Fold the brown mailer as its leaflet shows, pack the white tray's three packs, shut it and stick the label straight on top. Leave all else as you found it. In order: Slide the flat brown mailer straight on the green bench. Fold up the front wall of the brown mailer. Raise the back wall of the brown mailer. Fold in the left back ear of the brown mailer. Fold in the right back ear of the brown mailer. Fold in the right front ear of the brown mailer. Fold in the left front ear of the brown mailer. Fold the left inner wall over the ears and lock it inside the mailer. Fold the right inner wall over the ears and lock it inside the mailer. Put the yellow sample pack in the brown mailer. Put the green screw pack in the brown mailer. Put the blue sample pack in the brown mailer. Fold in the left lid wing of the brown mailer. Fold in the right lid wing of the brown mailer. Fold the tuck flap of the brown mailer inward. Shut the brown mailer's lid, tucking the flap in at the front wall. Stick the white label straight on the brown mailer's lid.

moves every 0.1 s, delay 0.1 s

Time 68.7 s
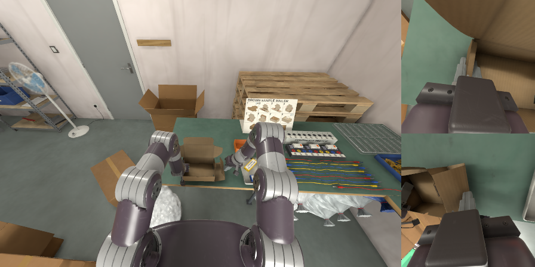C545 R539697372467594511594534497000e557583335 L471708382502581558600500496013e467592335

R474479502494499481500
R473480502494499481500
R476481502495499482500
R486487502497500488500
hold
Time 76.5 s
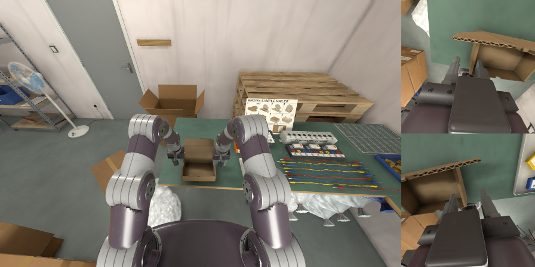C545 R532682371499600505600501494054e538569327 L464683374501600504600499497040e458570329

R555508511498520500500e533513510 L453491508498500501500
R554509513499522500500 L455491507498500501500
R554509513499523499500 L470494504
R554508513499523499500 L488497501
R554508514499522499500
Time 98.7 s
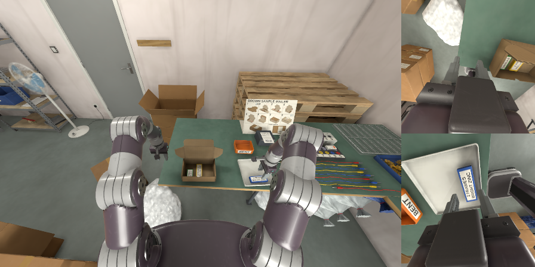C545 R595692358500600500502500400049e578577323 L441680378500600500600500497040e445572330

R497524497500497500500
R497529497500497500500
R498529498
R499523498
R500516499501500499500
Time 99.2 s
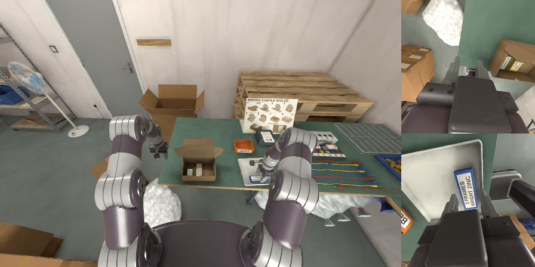C545 R595702357499600499506499400052e579585326 L441678378500600500600500497040e445571329

R500508498
hold
hold
hold
R499499499500500500497
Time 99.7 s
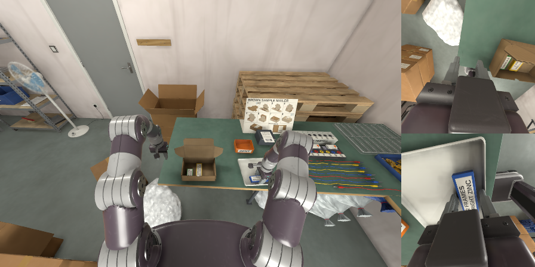C545 R595707357500600499506499400052e580589328 L441678378500600500600500497040e445571329

hold
R499499499500500500497
hold
R500498499500500500497
hold
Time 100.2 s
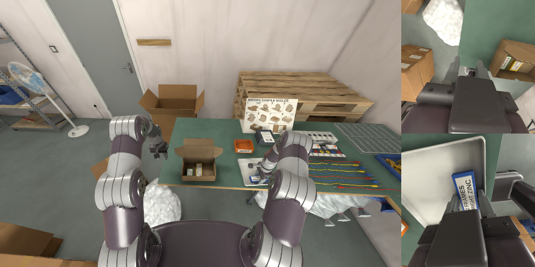C545 R594707357500600499506499400043e580589328 L441678378500600500600500497040e445571329

R500499499500500500497
hold
R499499499501500500497
hold
R500499499500500500497
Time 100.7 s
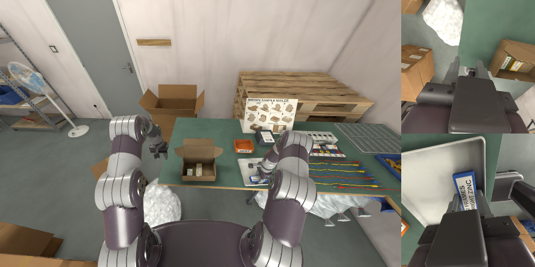C545 R595707357500600500506500400039e580588328 L441678378500600500600500497040e445571329

hold
R500499499500500500497
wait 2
R499484500
R496469500
R484465501
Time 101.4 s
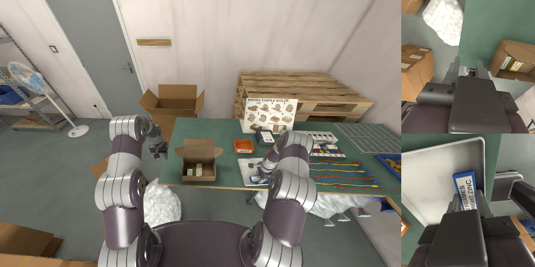C545 R594705357500600500506500400039e579587327 L441678378500600500600500497040e445571329

R469470503
R457477505
R451483506
R448487506
R447488505
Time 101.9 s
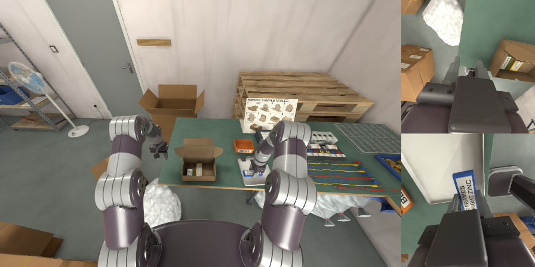C545 R578691360501600500506500400039e567574326 L441678379500600500600500497040e445571329

R447488504500498500500
R447487505500496501500
R447489506500488501500
R447491507500479501500
R448493507500467501500
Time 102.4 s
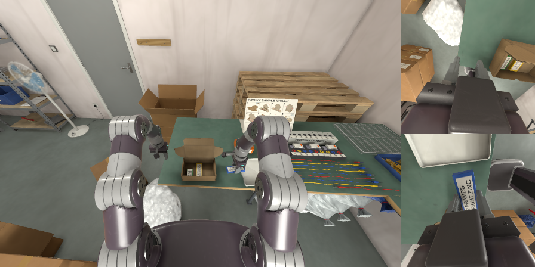C545 R551685363501600500514500401039e549569326 L441678378500600500600500497040e446571329

R451496506500458501500
R457498506500452501500
R463499506499451501500
R466500505499450501500
R467503505500452501500
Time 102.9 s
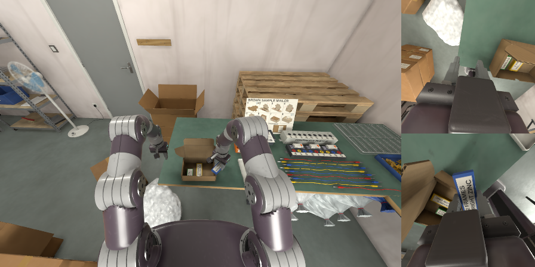C545 R527683367501600500578499437039e535571326 L441678378500600500600500497040e446571329

R469510507500459501500
R472519509500469501500
R481529508500482501500
R491534505
R498536502
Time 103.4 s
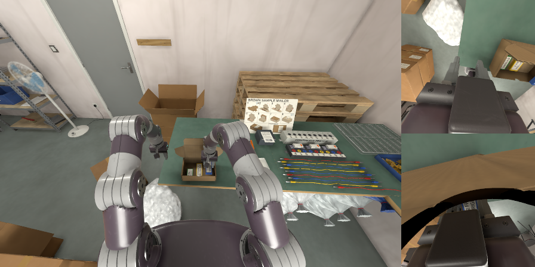C545 R512691372501600499600499497039e526580330 L441678378500600500600500497040e446571329

R501534500
R502526499
R501517499
R501508499
hold
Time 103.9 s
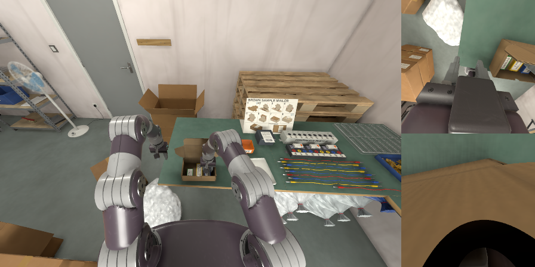C545 R511706372500600499600500498039e524593334 L441678378500600500600500497040e446571329

hold
R501500499500500500510 L510503502505493491460
R501501499 L518507506510485483500
R501506499 L519508512511480479500
R500510499 L516507518509479479500
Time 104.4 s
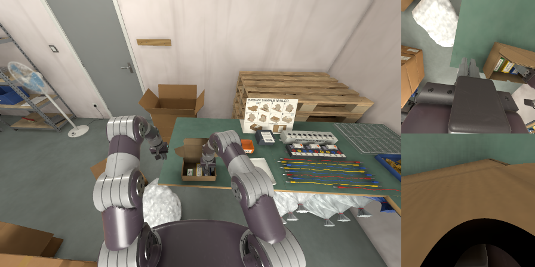C545 R511707372500600499600500497049e524594334 L445680380512599507599488507000e444571328

R500508499 L509506530505480483500
L504506539499482489500
L510507537493483491500
L520506528489484491500
L529504512488487492500
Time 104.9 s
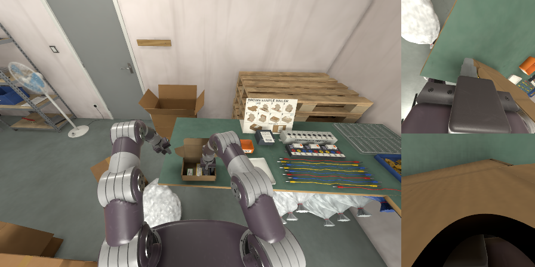C545 R511709373500600500600500498048e524595336 L451684395532593517584464539000e440582336

L532502496489491493500
L522500481494494495500
L510498473501498496500
L505498471513509497500
L507498474522519499500
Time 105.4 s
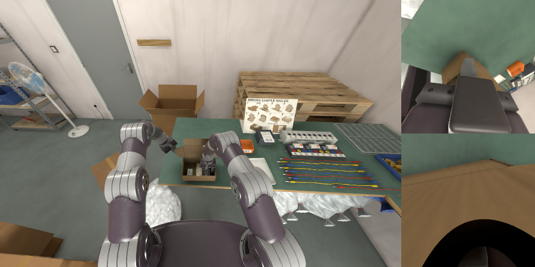C545 R511709373500600500600500497048e524595336 L462685392540591510573462556000e444583337

L512498478528525504500
L516498482530527507500
L522499486528523510500
L526498491523517511500
L529498498515509513500
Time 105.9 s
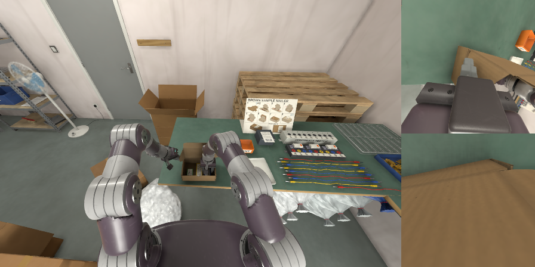C545 R511709373500600499600500498048e524595336 L469684382543583536588453502000e447576325

L529497506507502512500
L527497515501499510500
L522498520498499508500
L514499516
hold
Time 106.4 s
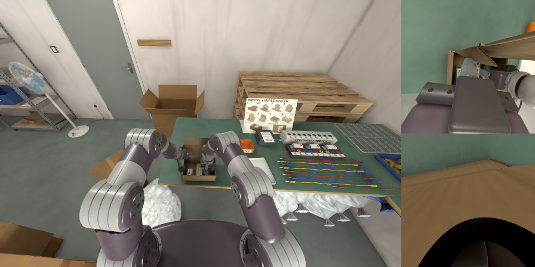C545 R511709374500600500600500497049e524595336 L481684385528585544596473492000e459576322

hold
hold
hold
hold
hold
hold
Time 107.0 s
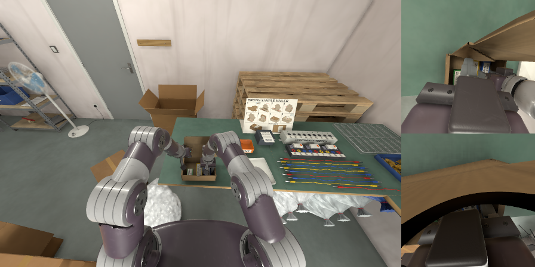C545 R511709374500600500600500497049e524595336 L482683387528586543596473491000e460576323

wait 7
R501504499 L499500499
R501490499 L494500490502501497500
R501474499 L488500480503501494500
R500461499 L482500477501502491500
R500460497 L476501481498502490500
